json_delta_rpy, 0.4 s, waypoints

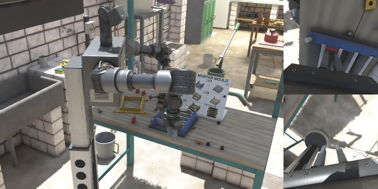R 402 -200 1072, 0 0 -100, 53 -85 0, 32. L 366 269 920, 0 0 -100, 42 91 0, 14. Base. Camera 296 -1504 1933, -4 90 -43, 100 4 1

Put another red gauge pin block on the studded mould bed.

{"right": {"position": {"x": -0.3, "y": -0.2, "z": 0.3}}, "left": {"position": {"x": -15.7, "y": 54.8, "z": 53.5}, "rotation": {"roll": 0.0, "pitch": 0.0, "yaw": 0.5}}, "base": {"forward": -0.2, "left": 0.0, "turn_left": 0.0}}
